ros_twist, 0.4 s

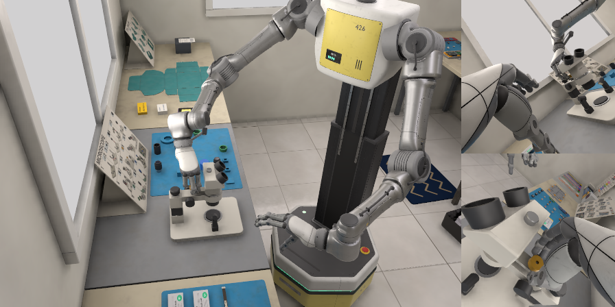R 708 -188 930, 1 -1 -100, 47 88 0, 31, tips 15 27 134, 25 74 135, 7 74 135, -11 44 72. L 672 157 928, 30 -68 -67, -27 61 -74, 104, tips 9 10 133, 25 -112 135, 6 -113 135, -11 -113 131. Base. Camera 1396 697 1891, -57 -57 -59, -71 70 1

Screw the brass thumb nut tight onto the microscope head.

right_twist: {linear: {x: 0.000, y: -0.001, z: 0.001}, angular: {x: -0.01, y: 0.01, z: 0.44}}
right_gripper: {position: 0.031}
right_thumb: {thumb_x: 0.000, thumb_y: 0.000, thumb_z: 0.000}
right_index: {index_x: 0.000, index_y: 0.000, index_z: 0.000}
right_middle: {middle_x: 0.000, middle_y: 0.000, middle_z: 0.000}
right_ring: {ring_x: 0.000, ring_y: 0.000, ring_z: 0.000}
left_twist: {linear: {x: 0.000, y: 0.000, z: 0.000}, angular: {x: 0.00, y: 0.00, z: 0.00}}
left_gripper: {position: 0.104}
left_thumb: {thumb_x: 0.000, thumb_y: 0.000, thumb_z: 0.000}
left_index: {index_x: 0.000, index_y: 0.000, index_z: 0.000}
left_middle: {middle_x: 0.000, middle_y: 0.000, middle_z: 0.000}
left_ring: {ring_x: 0.000, ring_y: 0.000, ring_z: 0.000}
cmd_vel: {linear: {x: 0.000, y: 0.000}, angular: {z: 0.000}}
